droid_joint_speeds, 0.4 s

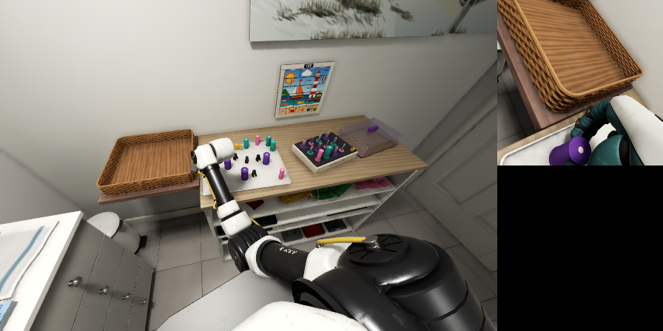R joints 30 -10 86 0 -80 -15, 589 -127 59, 0 1 -100, 95 30 0, 28, tips 15 24 124, 24 67 125, 7 68 125, -10 41 64, -21 39 58. Torso joints 398. Base. Head -29 46. Camera 69 -41 641, 60 -33 -73, -48 -88 1

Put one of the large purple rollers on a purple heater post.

[0.09, 0.12, 0.27, 0.10, -0.35, 0.06, 0.87, -0.001, 0.002, 0.000, -0.001, -0.004, 0.001, 0.000, 0.000, 0.000, 0.000, 0.000, -0.007, 0.001, 0.003, -0.006, 0.000, 0.000, 0.000, 0.000, 0.00, 0.00]
